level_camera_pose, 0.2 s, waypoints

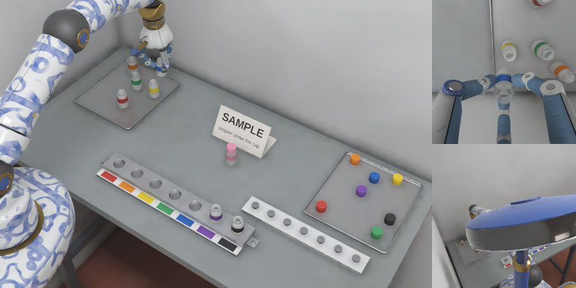R -165 1027 1307, 4 100 9, -44 -6 90, 24, tips 0 -20 146, 18 10 146, -17 10 146. Base. Camera 1134, 0 72 69, 100 0 0
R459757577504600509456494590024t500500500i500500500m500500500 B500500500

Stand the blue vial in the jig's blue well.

R461751565504600508456494590010t500511495i485492492m515491492
